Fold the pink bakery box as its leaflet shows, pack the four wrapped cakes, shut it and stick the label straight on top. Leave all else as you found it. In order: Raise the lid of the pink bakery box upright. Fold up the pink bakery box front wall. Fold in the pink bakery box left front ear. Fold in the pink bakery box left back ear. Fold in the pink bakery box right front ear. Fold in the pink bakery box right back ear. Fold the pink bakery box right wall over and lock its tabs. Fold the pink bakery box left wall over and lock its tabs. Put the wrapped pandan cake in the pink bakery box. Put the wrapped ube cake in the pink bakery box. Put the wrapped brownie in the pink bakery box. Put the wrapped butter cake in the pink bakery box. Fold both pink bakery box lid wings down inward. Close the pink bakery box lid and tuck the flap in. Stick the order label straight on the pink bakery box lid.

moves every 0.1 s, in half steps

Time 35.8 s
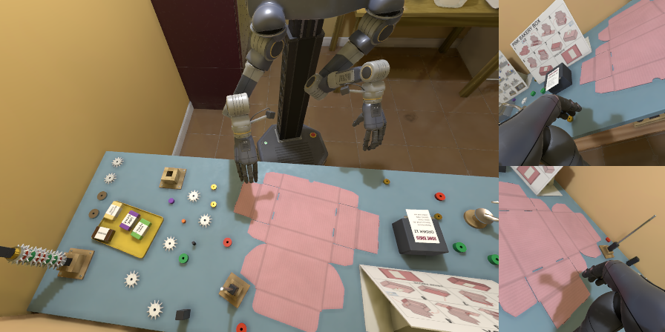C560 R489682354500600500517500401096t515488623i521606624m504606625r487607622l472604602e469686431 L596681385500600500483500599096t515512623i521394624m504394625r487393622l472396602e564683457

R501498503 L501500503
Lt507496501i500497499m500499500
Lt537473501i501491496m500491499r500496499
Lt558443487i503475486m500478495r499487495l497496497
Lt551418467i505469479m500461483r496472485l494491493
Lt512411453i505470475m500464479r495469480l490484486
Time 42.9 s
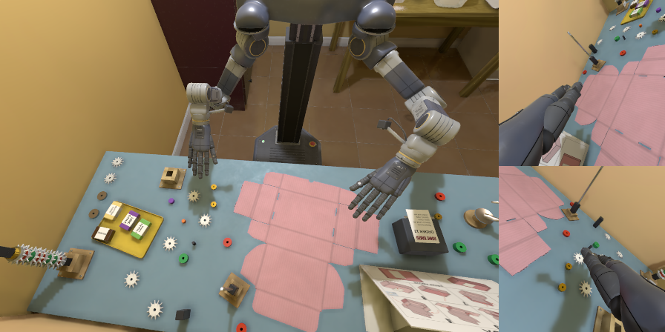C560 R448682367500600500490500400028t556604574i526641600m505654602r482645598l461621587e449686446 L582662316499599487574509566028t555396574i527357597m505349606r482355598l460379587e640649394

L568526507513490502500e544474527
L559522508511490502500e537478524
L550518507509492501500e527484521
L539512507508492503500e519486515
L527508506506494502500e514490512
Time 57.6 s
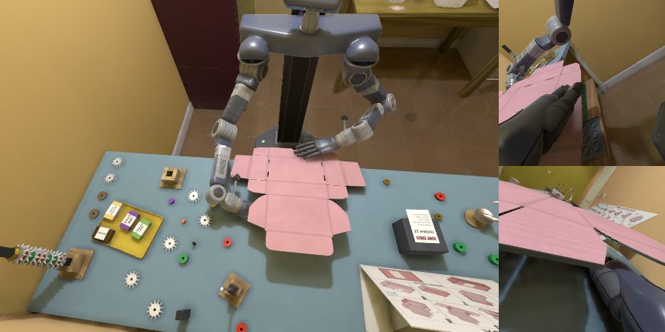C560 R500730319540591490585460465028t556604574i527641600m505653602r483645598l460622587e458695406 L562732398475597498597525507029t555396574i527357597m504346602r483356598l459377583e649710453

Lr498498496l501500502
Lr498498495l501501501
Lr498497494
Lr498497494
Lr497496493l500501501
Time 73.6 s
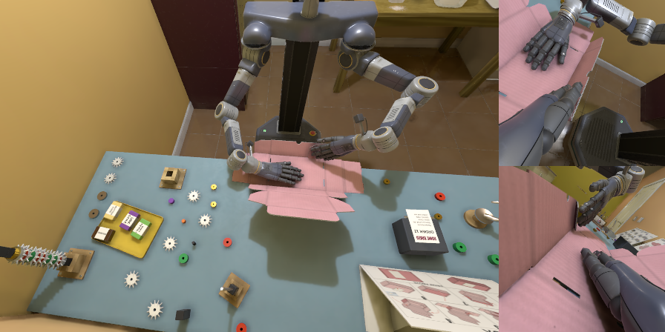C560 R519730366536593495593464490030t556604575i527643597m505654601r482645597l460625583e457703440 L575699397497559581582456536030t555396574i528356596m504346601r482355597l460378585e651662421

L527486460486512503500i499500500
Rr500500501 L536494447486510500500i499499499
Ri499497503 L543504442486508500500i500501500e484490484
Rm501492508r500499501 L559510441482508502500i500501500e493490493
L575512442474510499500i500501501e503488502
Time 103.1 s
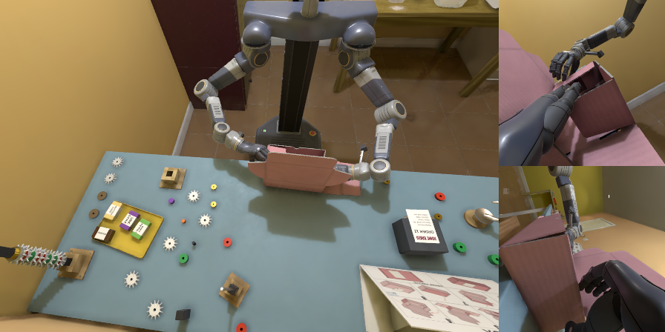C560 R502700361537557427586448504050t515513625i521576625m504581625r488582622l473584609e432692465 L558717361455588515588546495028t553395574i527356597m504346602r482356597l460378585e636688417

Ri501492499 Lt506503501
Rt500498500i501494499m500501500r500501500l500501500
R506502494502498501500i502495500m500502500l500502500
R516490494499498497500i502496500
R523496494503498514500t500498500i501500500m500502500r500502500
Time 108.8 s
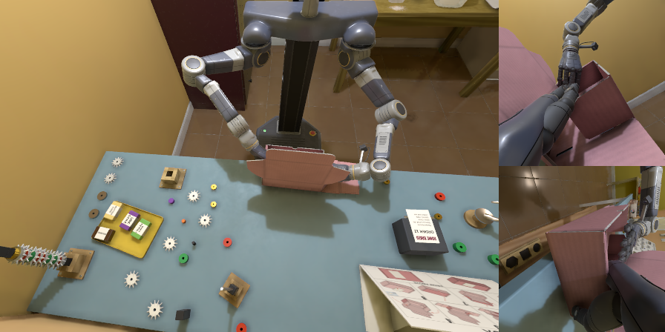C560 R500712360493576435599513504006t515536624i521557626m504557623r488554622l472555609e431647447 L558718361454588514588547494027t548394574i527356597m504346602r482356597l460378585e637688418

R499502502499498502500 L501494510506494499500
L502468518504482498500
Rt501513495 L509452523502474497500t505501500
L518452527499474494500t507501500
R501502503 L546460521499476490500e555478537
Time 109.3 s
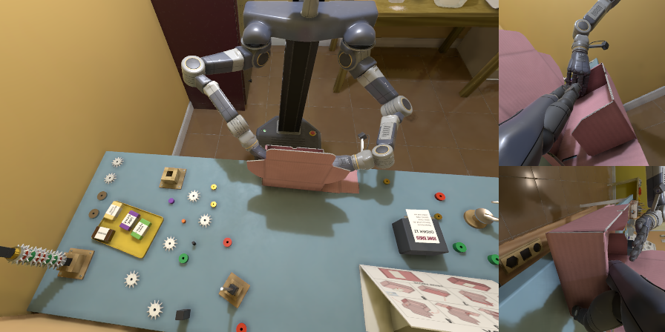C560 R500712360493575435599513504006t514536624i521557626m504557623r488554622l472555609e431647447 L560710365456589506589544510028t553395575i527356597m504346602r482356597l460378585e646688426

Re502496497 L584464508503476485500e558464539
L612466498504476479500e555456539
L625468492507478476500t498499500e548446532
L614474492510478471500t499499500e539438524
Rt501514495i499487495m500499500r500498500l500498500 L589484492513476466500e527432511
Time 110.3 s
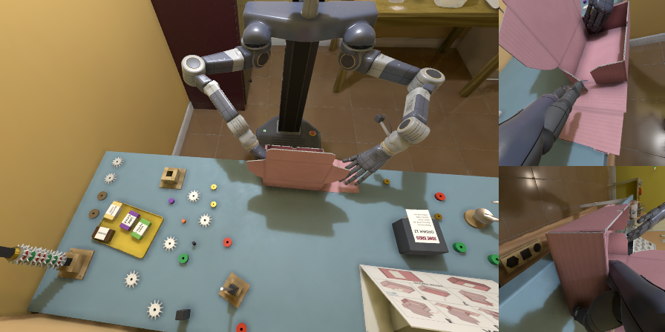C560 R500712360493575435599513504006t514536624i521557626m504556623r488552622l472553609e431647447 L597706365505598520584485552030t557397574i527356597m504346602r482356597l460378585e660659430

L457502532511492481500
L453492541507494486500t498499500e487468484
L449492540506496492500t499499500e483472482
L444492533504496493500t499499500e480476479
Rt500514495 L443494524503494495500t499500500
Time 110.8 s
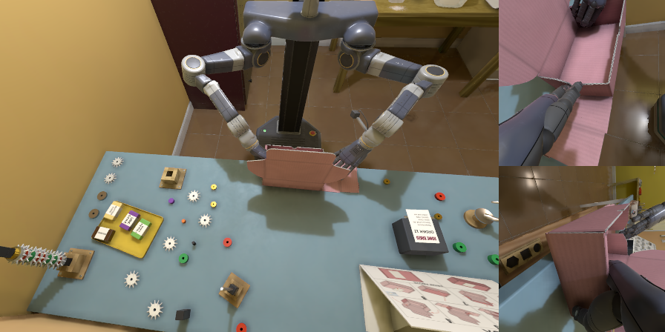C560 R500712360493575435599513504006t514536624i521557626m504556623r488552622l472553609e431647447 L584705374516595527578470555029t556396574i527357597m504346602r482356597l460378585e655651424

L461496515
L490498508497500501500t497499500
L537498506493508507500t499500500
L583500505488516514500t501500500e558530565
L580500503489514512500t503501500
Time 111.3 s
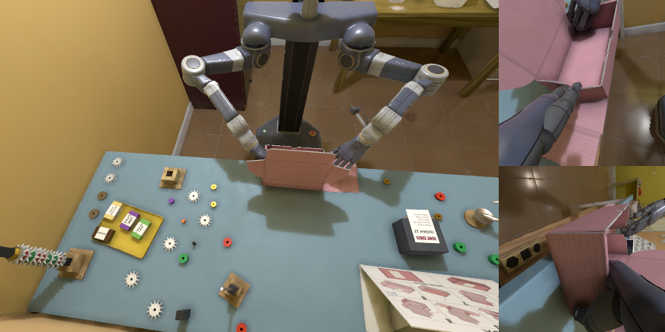C560 R500712360493575435599513504006t514536624i521557626m504556623r488552622l472553609e431647447 L588704376514596523581476553029t555396574i527356597m504346602r482356597l460378585e659653430

L537500503t501500500
L506500502
Lt501500500
Rt500514495r500498499
hold
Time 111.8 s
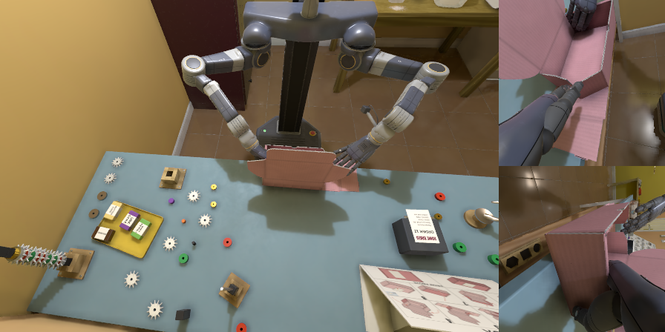C560 R501712360493575435599513504006t513536623i521557626m504556623r488552622l472553609e431647447 L592704376512597520583479551030t558397574i527356597m504346602r482356597l460378585e662655433

L511490502498502503500t499500500
L528476504496504507500
L549480516493516507500
L564498531492534504500
L539524538493536503500t497499500e519528539
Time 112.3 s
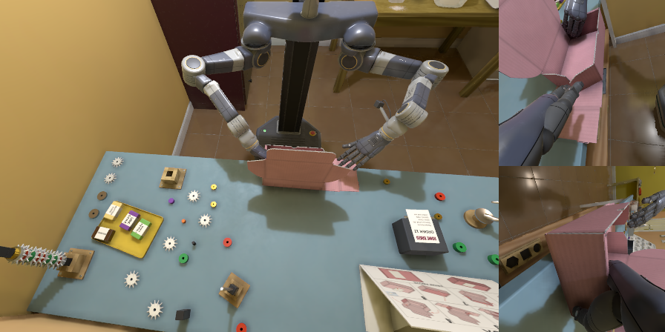C560 R501712360493575435599513504006t513536623i521557626m504556623r488552622l472553609e431647447 L602702379510599514590485540030t557397574i527356597m504346602r482356597l460378585e667659441

L493546539493526500500t499500500
L459544521495518497500t501500500
L448522494498512499500t501500500
L445506482500508500500
L443500484e473496453
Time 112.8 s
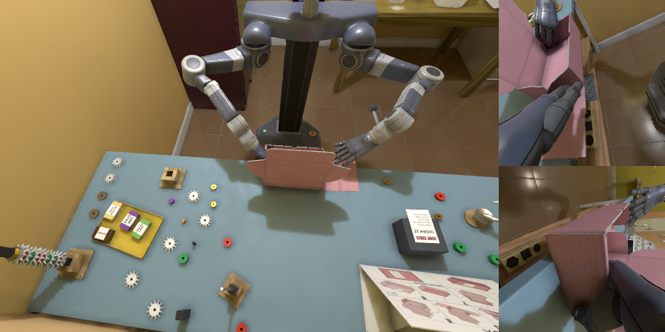C560 R501712360493575435599513504006t513536624i521557626m504556623r488552621l472553609e431647447 L594710382512599509596486525029t556396574i527356597m504347602r482356597l460378585e664664437

L455498492e482492469
L474498499499500502500
L517502507496496509500
L569506512491492518500
L572506512490492515500e536536579
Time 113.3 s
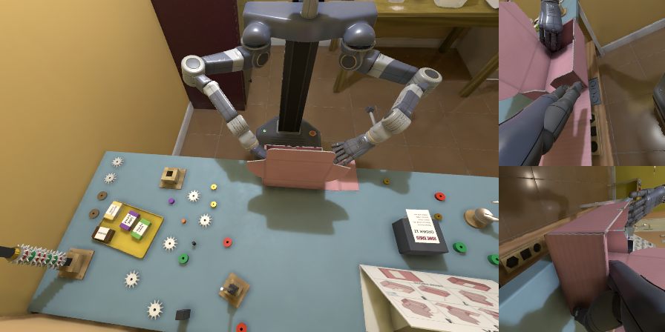C560 R500712360493575435599513504006t513536623i521557626m504556623r488552621l472553609e431647447 L594711381505600506596493528029t556396574i527357597m504347602r482356597l460378585e666668442

L533502508496496507500e516508537
Le502498504
L497500501
hold
Rt499513495
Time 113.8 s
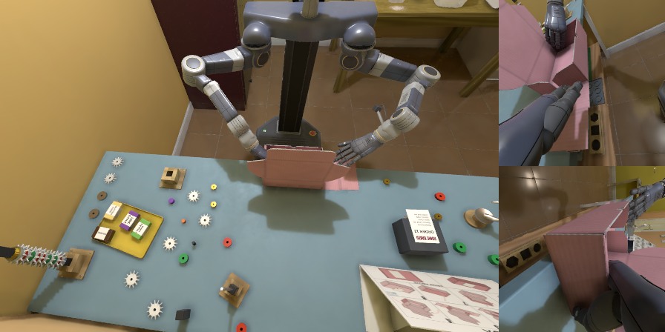C560 R501712360493575435599513504006t513536624i521557626m504556623r488552622l472553609e431647447 L598711382502600504596497529029t556396574i527357597m504347602r482356597l460378585e668669446

Rt500506498i500494498r500499500 L512500511498496503500
R499498502t500499500i500501500r500501500 L531504526493490510500
R499496502t500499500i500502500m500502500r500502500l500502500 L546510536490488515500
R499494502t500498500i500503500m500504500r500503500l500504500 L549514538489490517500
R500490500t500497500i500504500m500505500r500504500l500505500 L548520537489492517500e500548594
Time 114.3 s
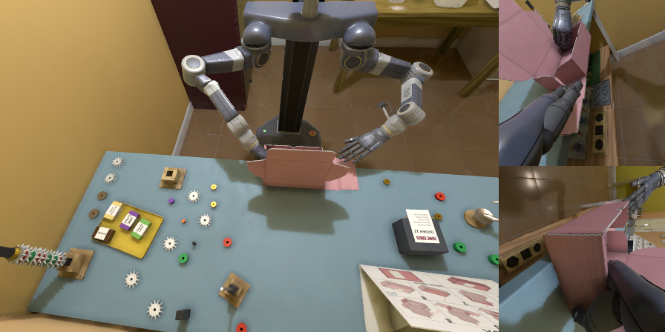C560 R500712360493575435599513505010t513534624i521560626m504558623r488554622l472555609e431647447 L607713388492600497593508536029t556396574i527357597m504347602r482356597l460378585e671677464

R499488502t501491500i500511499m500510501r500511500l500513500 L549524538489494517500e491548593
R501472506507504497500t501486500i500516499m500515501r500521500l500519500 L542526538489494517500e482550584
R502450508513508494500i500513500m500512502 L529526536490492515500
R503436509519508493500t501492500i500507500m500508501r500510500l501510500e502486501 L515526534491492511500
R502434511524508492500r500504500l500505500e503502495 L500524532493494507500e492496555
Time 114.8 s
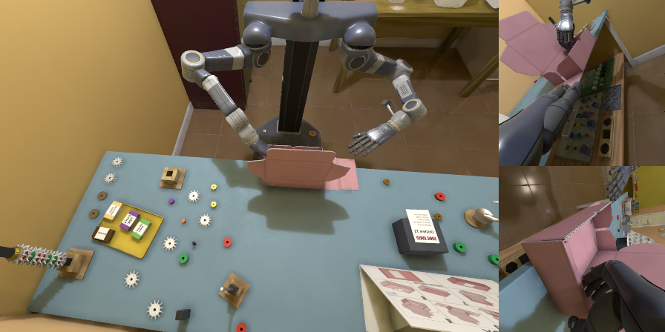C560 R501702362493581442600510501040t514520624i521575625m504574625r487575622l472575610e432642448 L616720398478596485587526541029t556396574i527357597m504347602r482356597l460378585e665691487

R505436511529508493500r500501500e509500487 L493524529496494507500e532404543
R523456513536514490500e520500470 L494530527497492505500e547350524
R543478515541522489500e529496460 L500534522498490503500e529382507
R563494513542526487500e539486452 L501536513499492502500e509448497
R574504511541528489500 L498536506e503492492
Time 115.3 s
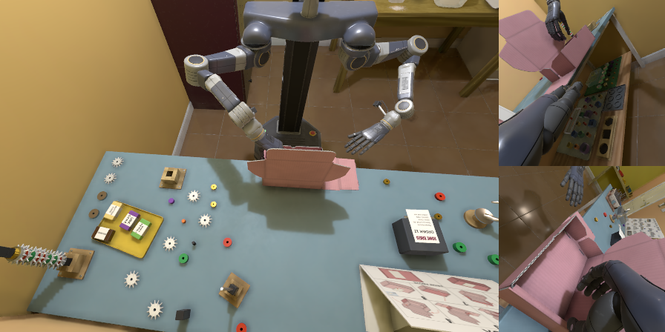C560 R510693366495597475599501487042t515518624i521576625m504575625r487575622l472578610e438641439 L614729403476595480583531546029t556396574i527357597m504347602r482356597l460378585e672666493

R565530510536528490500 L496536502500498500500
R549556506531526490500 L496532499
R527564503520516492500 L492520497
R511562502509508497500e511528483 L491510492
R503554502e507520490 L491504484
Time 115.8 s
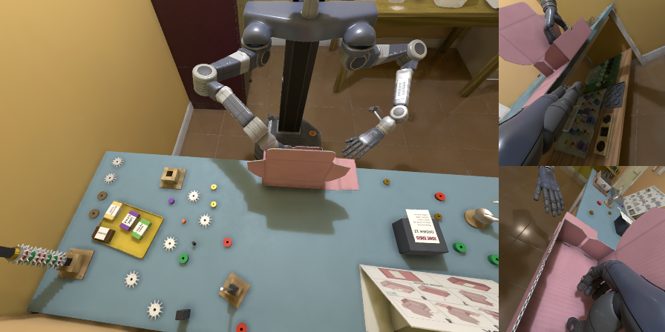C560 R522707368500600500595500469042t515518624i521576625m504575625r487575622l472578610e445646431 L613736402476595480583531547029t556396574i527357597m504347602r482356597l460378585e672670491

R501546503 L491502477
R499538502 L493500474
R499530502 L495498475
R499516502 L495486482
R496514502500500500500t500501501i500501501 L496472488499500502500e506480487
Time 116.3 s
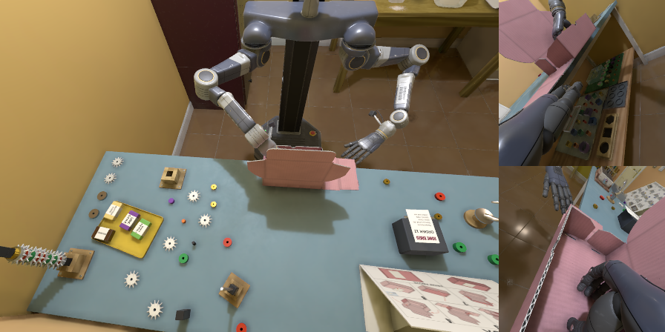C560 R522714368500600499595500468042t514518624i521575625m504575625r487575622l472578610e445650430 L611736396476595480583531547029t556396574i527357597m504347602r482356597l460378585e673671484

Rt501501501 L497456491501500503500e506474492
L495444489502504504500e504482493
L491436484503510507500
L487434477504516508500r501500500
L480434472502520504500r500499500
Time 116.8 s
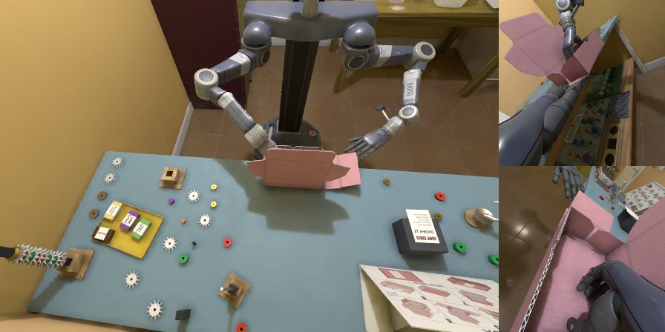C560 R522714368500600500595500468042t515518624i521574625m504575625r487575622l472578610e445650430 L610721392470594484584534542028t556396574i527357597m505348604r482356598l460378585e674666478

Ri500502500 L475436473502522501500e503470445
L466442475500524500500m499498497e498470434
Rt501502500 L460448473500524500500r500500499e496478435
L451456472501524498500m500497496r500499498e490484428
L447464474502524494500e485486425
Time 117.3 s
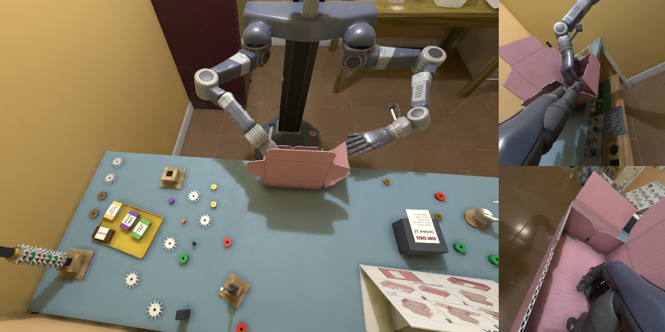C560 R522714368500600500595500468042t515518624i521575625m504575625r487575622l472578610e445650430 L600706385468594492592533522028t556396574i527357597m504348603r482356599l460378585e673659460

Ri500502500 L467478485501516496500r500499498
L489492495r500498497
Ri500502501 Lr500498497
hold
Lm500500501r500499499
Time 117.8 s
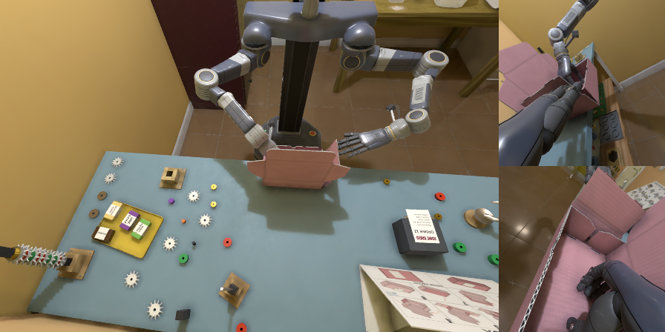C560 R522714368500600500595500468042t515518624i521574625m504575625r487575622l472578610e445650430 L596703383469595495594531515029t556396574i527357597m504347602r483357601l460378585e671658454

Ri499503501 Lt510507504i499505505m500503503
Lt522532520i497514514m500511510r501505504l501501501
Lt514562538i495529523m500529519r503518514l503504505
Lt481586545i496530521m500531517r504522516l507511512
Lt447585533i497520513m500529511r503521513l510516515
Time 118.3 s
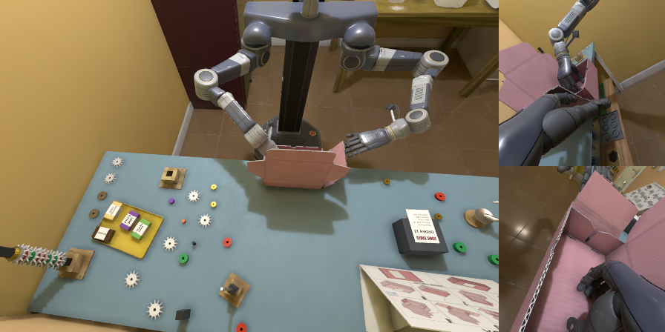C560 R522714368501600500595499468041t515518624i521574626m504575625r487575622l472578610e445651430 L596703383469595495594531515058t572451610i522382618m504373620r485372612l463381590e671658454

Rt501502501i500504500 Lt449559514i499513506m500519505r502518508l508512510
Lt463528501m500515502r501515505l504505504
Lt485514497m500511502l502503502
Lt492506498m500508501l501501501
Ri500501500 Li500497499
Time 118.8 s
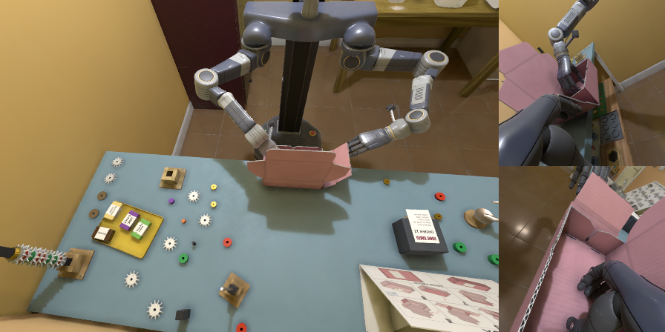C560 R522714368500600500595500468042t515519625i521577626m504575625r487575622l472578610e445650430 L596703383469595495594531515096t517511624i521397625m504398626r487393621l472396602e671658454

Rt501502500 Lm500501500
Ri500500499 Lm500499500
L497496493498502499500t500499500i500501500r500502500l500502501
Rt501501499i500499500 L497488469493512500500t500494502i500504502
L494482448487518501500t500487503i500509502m500504499r500504500l500503502
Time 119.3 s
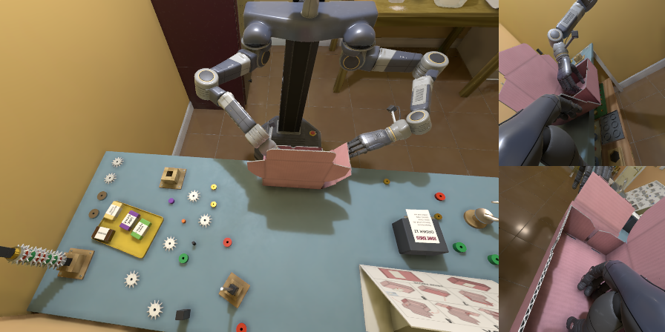C560 R522714368499600500595501468042t515519625i521577625m504575625r487575622l472578610e446650430 L596702379469595494594532511096t515510624i521398625m504399626r487395621l472397603e670659450

Ri500498500 L489480445484518502500t500482504i500509502m500505500e477504444
Ri500499501 L484480448481516504500t500485503i500508502m500506500r500505500l500503502e478514454
Rt500503500 L481480453478514507500t500489502i500506501m500504500
Rt500506500i500497500m500499500 L480484458476510510500t500491501i500505500m500504500r500504500l500503501
Rt500509500i500497500m500498500 L477486463473506511500t501483500i500509500m500506500
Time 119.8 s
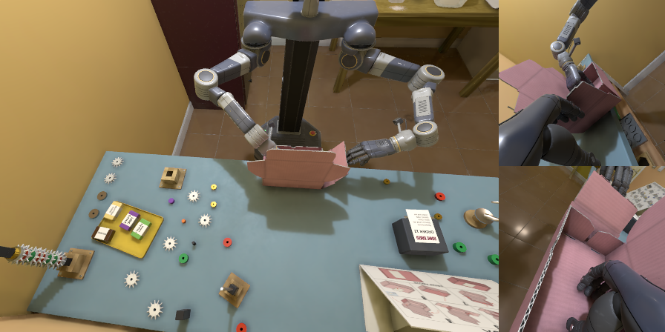C560 R522714368501600499595499468042t515518624i521575625m504575625r487575622l472578610e445650430 L592697365462590481592537491067t515490628i521410628m504407626r487401621l472401605e665664439

Rt500508499 L472486467472504513500t501487500i500506500m500504500r500504500l500502501
Rt500506499 L468486472470502516500t501482497i500509499m500506499e492534497
Rt500505499m500501500 L465488477466496523500t500493497i500505499m500504499r500503500l501503502
Rt500502500i500498500 L459490482460490531500t499523497i500495498m500499500r500506501l501505502
Ri500499500 L454494486461486537500t499515498i500500498m500507500r500516500l501514503
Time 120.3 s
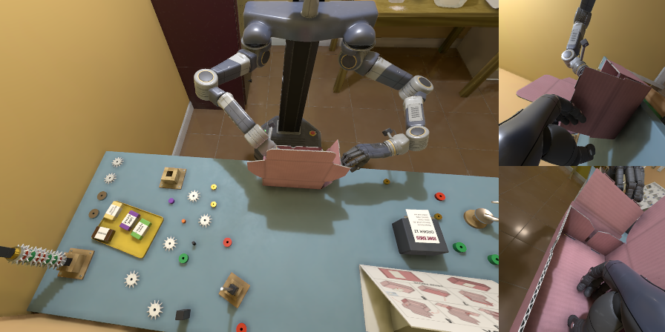C560 R523714368501600499595499468038t515521624i521575625m504574625r487575622l472578610e445650430 L582693356446571454584550478044t516476626i521418626m504414625r488406621l473406607e662679440

Rt500500501 L449498490471486533500t499519499i500493499m500498501r500505500l500503501e473588523
L447500493482490527500t500506499i500497500m499500500r500501500l500501500
Rt500499500 L445504499491494521500t500506500i500494500m499494500r500494500l500497500
L447506500496496514500t500501500i500499500m500499500r500499500
Rm500501500 L447512503497498508500t500499500r500501500e477522492
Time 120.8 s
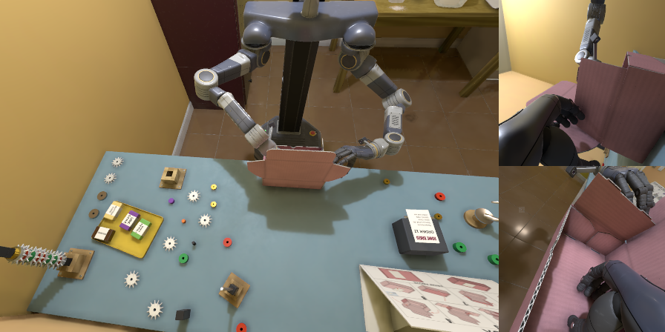C560 R523714368500600500595499468039t515521624i521574625m504574625r487575622l472578610e445650430 L567692354437548439572565476065t515494625i521414626m504412625r488411622l473410609e654697442

L451520505500500500500t500499500r500504500l500503500
L455526506499500490500t500491500i500503500m500503500
L459530507498502474500t501481498i500508499m500506499
Rt500499501 L465532505498502453500t501476497i500512499m500508499e527414453
L472532503496500437500t500502500i501499500m500503500r500503500l500503500e532362435
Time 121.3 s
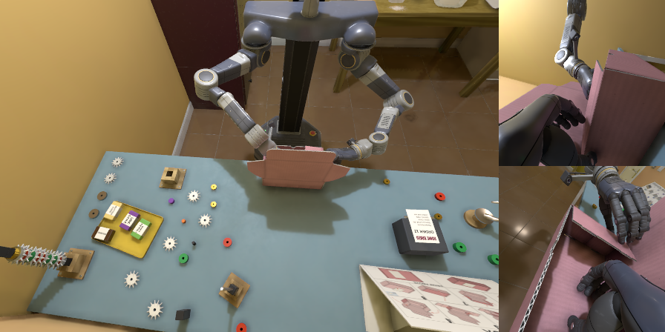C560 R523714368501600499595499468039t515520624i521574625m504575625r487575622l472578610e445650430 L557699355446558438583550475045t514480624i520421625m504418625r488415622l473413609e654689436

Ri500501500 L479530503494500433500t501508501e513334430
L485532504496502435500t503508501i502499500m500502500r500505500l500505500e485328432
L494530501495502436500t502503500i501499500m500501500r500501500l500501500e461332443
L500528500495502446500t501492499i501504500m500502499r500507500l500506500e446366454
L506522499496500466500t501491499i500504500m500501500
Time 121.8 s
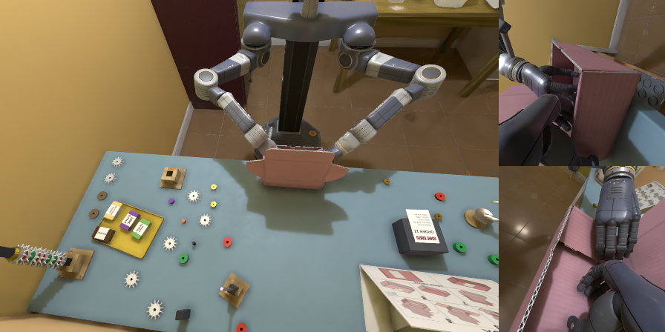C560 R522714368500600500595500468040t515520624i521574625m504575625r487575622l472578610e445650430 L555708355486575435596494472050t515486624i521420625m504421625r488420622l473419609e649646419

L508518498498500484500
L507512500t500495500i500504500m500502500r500503500l500503500
L507508500t500496500i500504500m500502500r500503500l500503500
L507504500t500495500i500505500m500503500
L507502500t500494499i500505500m500503500r500503500l500503500
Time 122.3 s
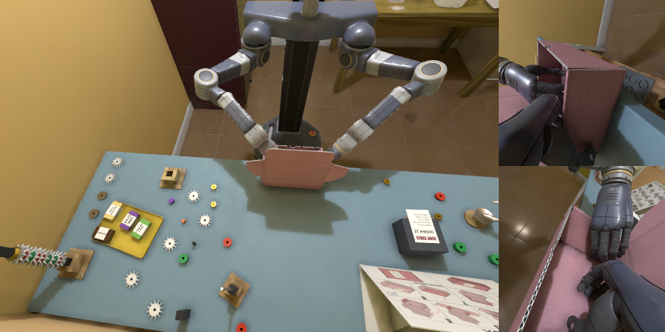C560 R522714368500600500595500468040t515520624i521574625m504575625r487575622l472578610e445650430 L557711355491575435595488473037t516476624i520424625m504423625r488427622l473425609e648643419

L508500498t500493499i501506500m500504500r500503500l500503500
L508500498t500493498i501507499m500504499r500503500l500503500
L508500498t500493499i500509499m500504500r500503500l500503500
L508498498t500494499i500510499m500504500r500503500l500503500
L508498498t500494499m500503500
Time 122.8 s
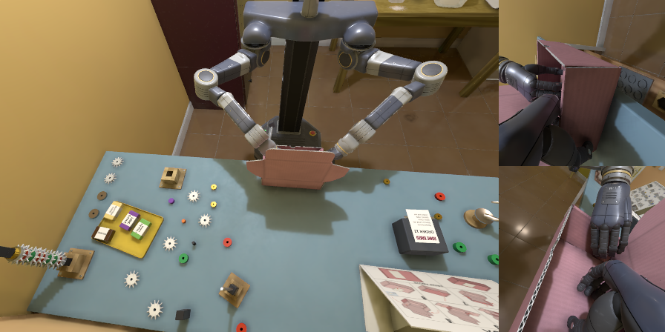C560 R522714368500600500595500468039t515520624i521574625m504575625r487575622l472578610e445650430 L559711355491575435595488472024t516467622i521426626m504429625r488432622l472430609e649645420

L508500498499500497500t500493498i500513498m500504499r500503500l500503500
L508500498t500492498i499515497m500504499
L508500498t500492498i499516497r500502500l500502500
Lt500490497i500517496m500503499r500502500l500502500
L506500499500500500500t501489496i500518496m500504499
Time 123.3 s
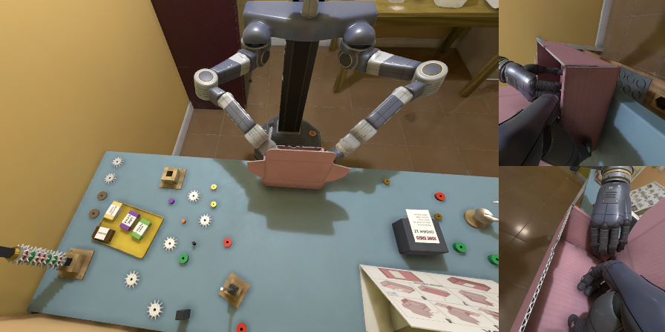C560 R523714368500600500595500468039t515522624i521576625m504575625r487575622l472578610e445650430 L560711355491575435595487472020t516465622i520426626m504432624r488435622l472433609e649645420

L506500499499500502500t501488496
L506500499501500503500t501487495i500519496m500504499r500501500l500501500
L506498499499500504500t501486495m500504499
L503496499500500507500t502485494i499517495m500504499r500502500l500502500
L503496499501500510500t502485494i499517495m500504499
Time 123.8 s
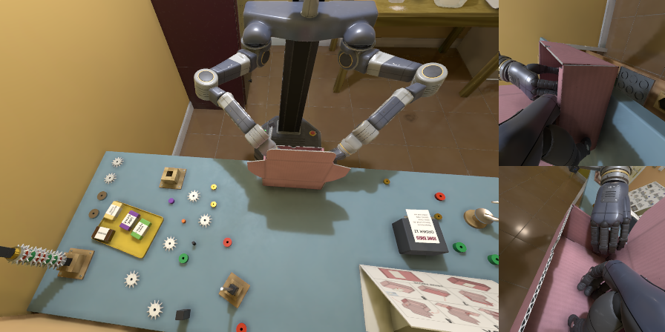C560 R523714368500600500595500468039t515522624i521576625m504575625r487575622l472578610e445650430 L561711355488575435596491472012t515461621i522432625m504436623r488437622l472435609e652648421

L501496498501500510500t502484493m500504499r500502500l500502500
L500496500t502483493i499515496m500504499
Lt502482493i499515496m500504500r500502500l500502500
Lt503481492i499515495m500504499
Lt503479491i499517495m500506499r500502500l500502500
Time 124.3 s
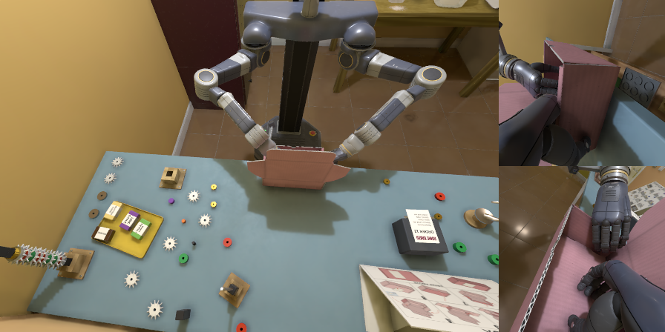C560 R523714368500600500595500468039t515522624i521576625m504575625r487575622l472578610e445650430 L561711355485575436596495473007t516459621i521436625m504438624r488439622l472437609e653652422

Lt503478489i499517494m500506498r500502500l500502500
Lt502477489i499516495m500506498r500502500l500502500
Lt502478489r500502500l501502500
L498498503500500507500t503475487i500517494m501506498
L501496503500500514500
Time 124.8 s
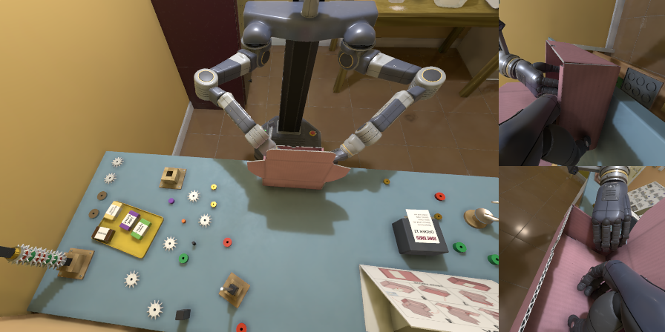C560 R523714368500600500595500468039t515522624i521576625m504575625r487575622l472578610e445650430 L561710354483575436596499473003t516458622i521439625m504441624r488442622l473440609e654653423

L502494501499502516500t503473486i500518493m501507497r500502500l500502500e513538513
L502494501500502514500r500505498
L502494501501500510500
Lm500508497r501506497l500502499
hold
hold
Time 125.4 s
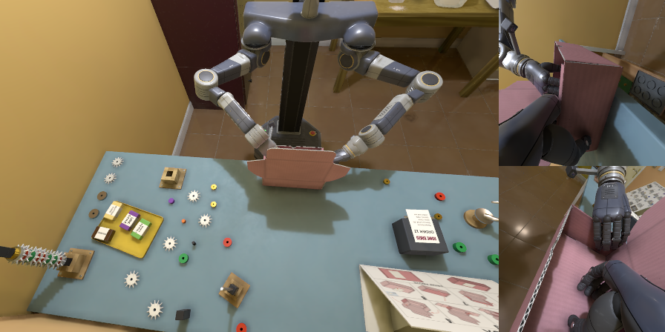C560 R523714368500600500595500468039t515522624i521576625m504575625r487575622l472578610e445650430 L561710354477573436596506473003t517458622i522440625m505441624r488442622l472441609e656660426

L498502503498500482500t502476488i498516494r500505498l501502500
L496510502496500463500t501480491i498513495m500506497r500504498l501501500
L496516502496500471500t500483493i498513496r500503499l500501500
L499522502499500487500t500487495i499511496m500504498r500501500
L502528501m500503499
